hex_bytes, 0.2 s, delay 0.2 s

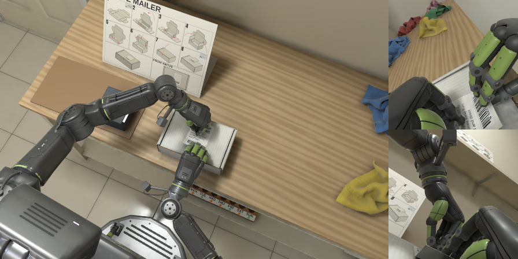R -2 1149 401, 30 48 83, 26 -87 41, 0, tips 16 32 123, 21 45 123, 4 46 124, -13 47 121, -28 50 109. L 11 1167 458, 1 99 -12, -96 4 28, 0, tips 14 -45 122, 23 -49 125, 3 -47 123, -12 -50 121, -28 -53 109. Base. Camera 2058, 0 93 37, 100 0 0

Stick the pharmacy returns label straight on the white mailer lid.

80380C802800800800A047FD74D8117F88AA7F58018B480E8008AA80B8018CE7FF8048017FE800800800FFF7FC7EA7E67FF8117F180080080080080080080C7EB800800800800
